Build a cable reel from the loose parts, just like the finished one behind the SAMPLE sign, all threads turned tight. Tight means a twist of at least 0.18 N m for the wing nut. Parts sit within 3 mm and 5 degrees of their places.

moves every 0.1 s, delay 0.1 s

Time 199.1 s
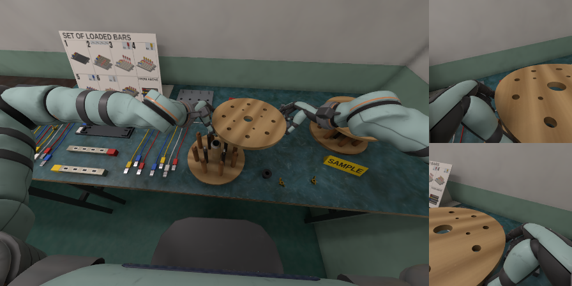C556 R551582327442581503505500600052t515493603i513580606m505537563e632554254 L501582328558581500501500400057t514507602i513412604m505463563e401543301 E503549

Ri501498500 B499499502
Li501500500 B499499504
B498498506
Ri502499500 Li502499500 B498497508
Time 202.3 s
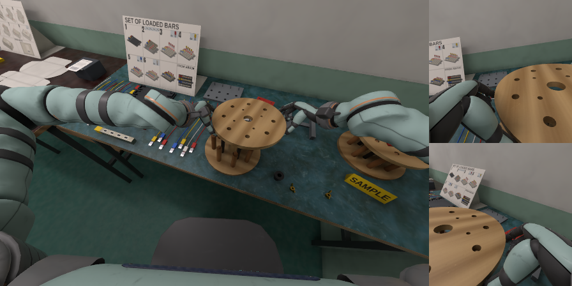C556 R551582327442581503504500600052t516493603i513579606m505537563e632554253 L501582328558581500500500400057t514507602i512411604m505463563e401543301 E503549

Ri502498501 B496495514
B497496513
Ri502497501 B497497511
B497498508
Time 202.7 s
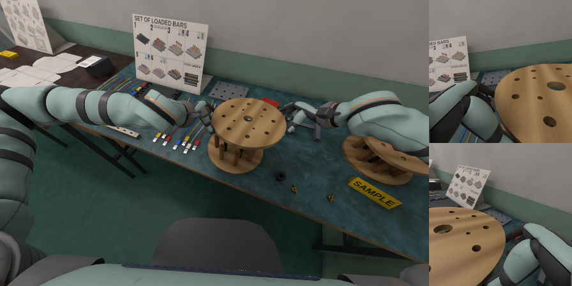C556 R551582327442581503505500600052t516493603i513580606m505537563e632554253 L501582328558581500500500400057t514507602i513411604m505463563e401543301 E503549

B498498506
B499499504
hold
Ri501498500 B499499504
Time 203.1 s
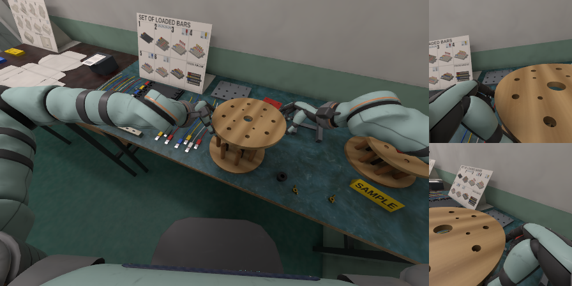C556 R551582327442581503505500600052t516493603i513579606m505537563e632554254 L501582328558581500500500400057t514507602i513411604m505463563e401543301 E503549

B498497509
B497496511
B497497510
B498498506
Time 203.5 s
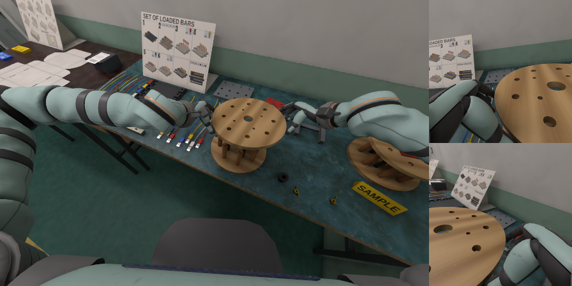C556 R551582327442581503505500600052t516493603i513579606m505537563e632553253 L501582328558581500500500400057t514507602i513411604m505463563e401543301 E503549

hold
Ri502498501
Ri502497501 Li501502500
hold
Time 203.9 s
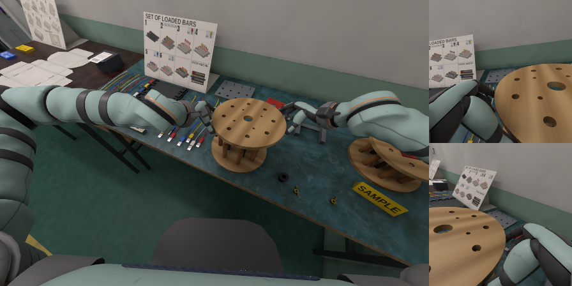C556 R551582327442581503505500600052t516493603i513579606m505537563e632554254 L501582328558581500500500400057t514507602i513411604m505463563e401543300 E503549

hold
Ri501497501
hold
Li501500500
hold
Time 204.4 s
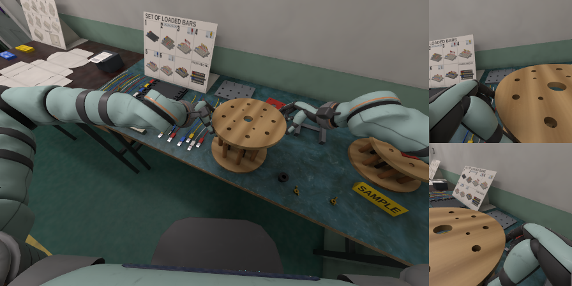C556 R551582327442581503505500600052t516493603i513579606m505537563e632553254 L501582328558581500501500400057t514508602i513412604m505463563e401543300 E503549

Ri502498500
hold
R497502497i502499500 L500501498i501499500
R496506497500499499500 L499506497
R495510497 L498510496500499500500
R495513496500499500500 L497513496
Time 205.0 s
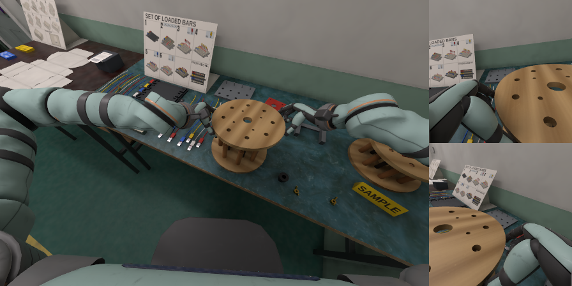C556 R551584327442581502504500600052t516493603i513579606m505537563e632555254 L501583327558581500501500400058t514507602i513411604m505463563e401544300 E503549

R495512496 L497512496i502500500
R495508496 L498509497500499501500
R496504497i501498501 L499505498i502501500
hold
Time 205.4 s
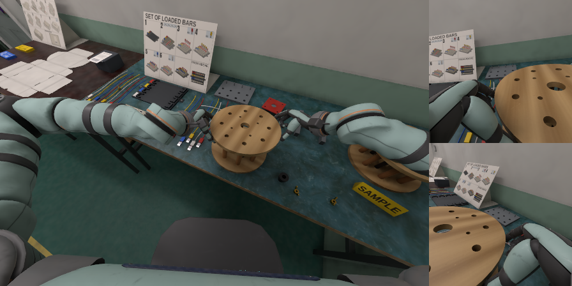C556 R550589326442581502503500600052t516493603i514580606m505537563e631558253 L499589326558581501502500400057t514507602i513411604m505463563e400548299 E503549

hold
L501498499
Ri501498500
hold
Ri501499500
Li501499500
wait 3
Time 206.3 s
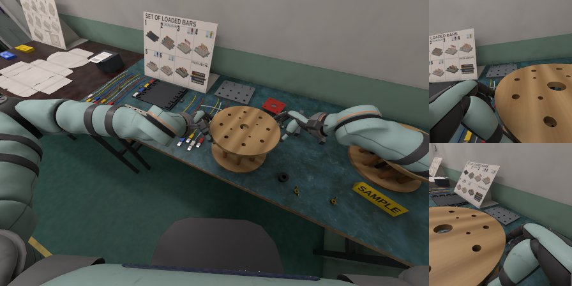C556 R549590326442581502503500600052t515494603i513580606m505537563e631559253 L499590326558582501502500400057t514507602i513410604m505463563e400549299 E503549

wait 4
Li501501500
hold
Li501501501
hold
hold
Ri501498500
hold
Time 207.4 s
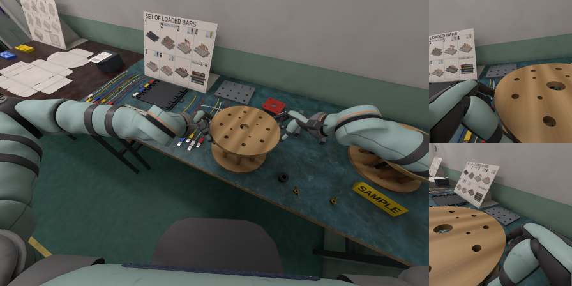C556 R549590326442581502503500600052t515494603i513579606m505537563e631559253 L499590326558582501502500400057t514507602i513411604m505463563e400549299 E503549

hold
Ri501498501
hold
hold
Ri501497501 Li500502501
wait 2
Ri501498500
hold
Ri501499500 Li501501500
hold
Li502501500
hold
Ri502499500
hold
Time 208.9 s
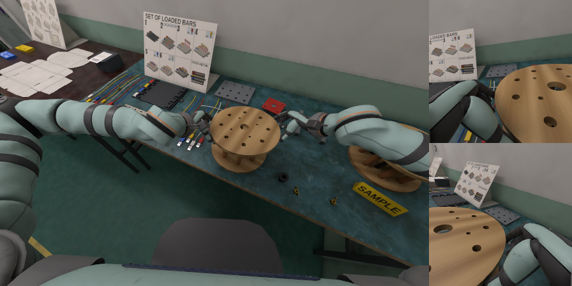C556 R549590326442581502503500600052t515493603i513580606m505537563e631559253 L499590326558582501502500400057t514507602i513412604m505463563e400549299 E503549

hold
Ri502499501
Ri502498501
hold
Ri501497501 Li501499500
Li502499500
hold
Ri501498500
hold
Ri501499500 Li501500500
hold
hold
hold
Li501500500
hold
hold
Li501500500
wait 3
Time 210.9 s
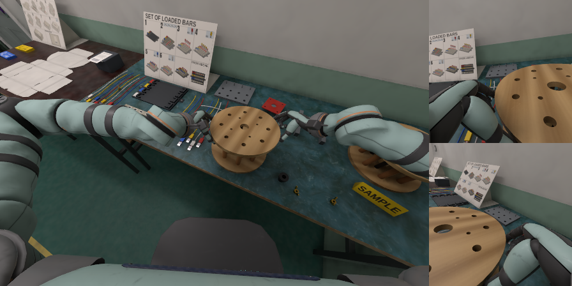C556 R549590326442581502503500600052t515494603i513580606m505537563e631559253 L499590326558582501502500400057t514507602i513411604m505463563e400549299 E503549

hold
Ri502498501
hold
R498498500502499500500 L501498500501500500500
R498499502503499500500 L501499502503499500500
R498499503503499500500i502498500 L501499503504499500500i501500500
R499499504504499500500 L501500504504499500500
R499499504504499500500i501499500 L501500504504499500500
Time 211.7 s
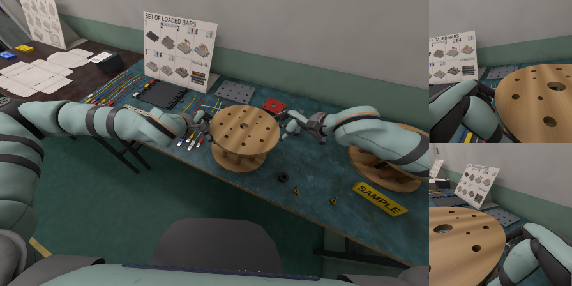C556 R549590327442581504502497600052t516493603i513580606m505537563e631560253 L499590327558581504503503400057t514507602i513411604m505463563e400550299 E503549

R498499504504499500500i501500500 L501499503504499500500
Ri501499500
L501499500
hold
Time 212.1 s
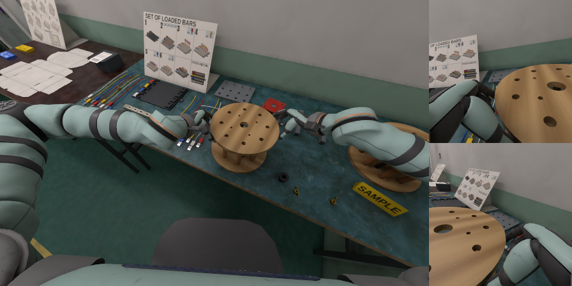C556 R550590330441581507501493600052t516494603i513580606m505537563e630562253 L499590329558581509504508400057t514507602i513411604m505463563e400552299 E503549

hold
Ri501498501
hold
R498499499
R498503499i502497501 L501501500500500501500
R498506498 L501504500
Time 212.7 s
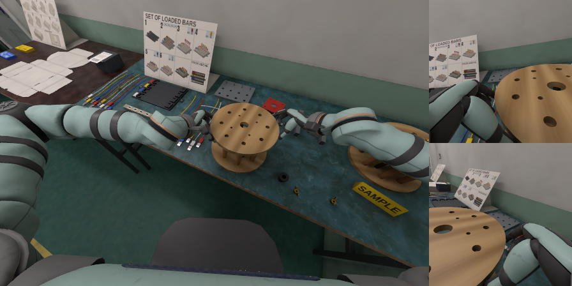C556 R550591330441581507501492600052t515494603i513580606m505537563e630562253 L500591329558581509504508400057t514507602i513411604m505463563e401552299 E503549

R498504498 L501503500i502499500
R498501499
Ri502498500 L500500500
R498499499 L500500500
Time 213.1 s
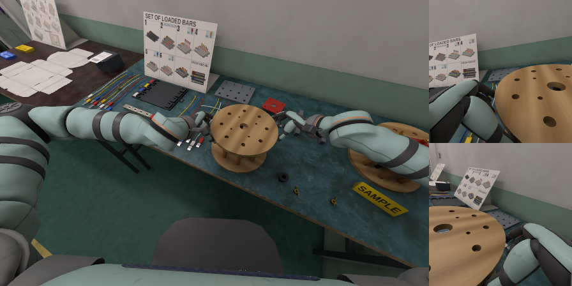C556 R550593330442581507501492600052t515494603i513580606m505537563e630564253 L500592329558581509504508400057t514507602i513410604m505463563e401553299 E503549

R497499498 L500500500
R497499498
R497499498 L500499499i501501500
Ri501498501 L500499499
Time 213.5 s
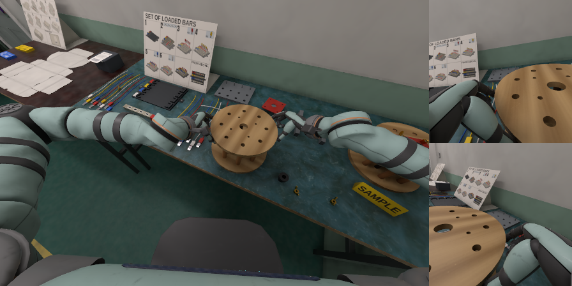C556 R550593330442581507501492600052t516494603i514580606m505537563e630564253 L499593329558581509504508400057t514507602i513410604m505463563e401554299 E503549

R498499497 L500499498
Ri501497501
R499499498 L501499499
L502500500i500500501
